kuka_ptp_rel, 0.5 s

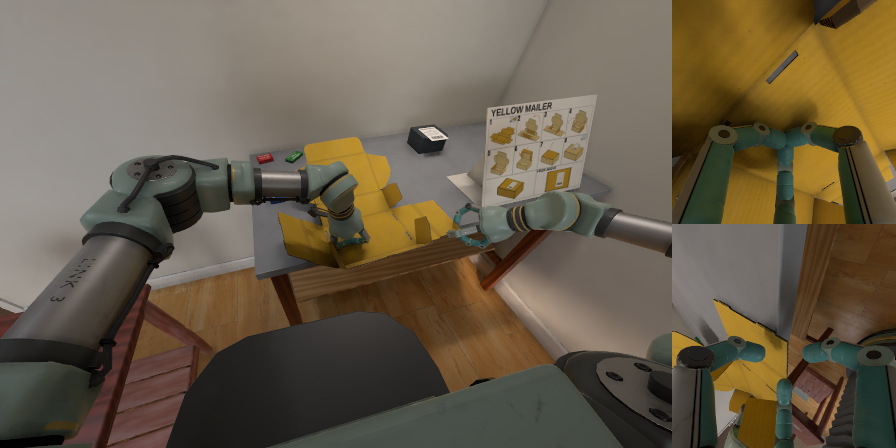R joints 55 91 -76 105 -80 38 4, 450 -460 8, 54 37 -75, -83 36 -42, 44, tips 0 -30 133, 26 15 132, -26 15 133. L joints 92 -3 -104 84 -114 74 61, 482 -152 3, 12 -22 -97, 98 -10 14, 0, tips 0 9 132, 6 -2 130, -7 -2 132. Torso joints 269. Base. Camera 100 -21 504, 67 -15 -73, -22 -97 0

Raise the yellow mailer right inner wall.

R: PTP_REL {A1 4.15, A2 -4.70, A3 3.03, A4 -3.22, A5 -8.05, A6 11.42, A7 -0.78}
R: GRIP(44.7)
L: PTP_REL {A1 0.03, A2 0.02, A3 0.00, A4 0.11, A5 -0.06, A6 0.00, A7 0.11}
L: SET_thumb({thumb_x 0.0, thumb_y -1.4, thumb_z 0.8})
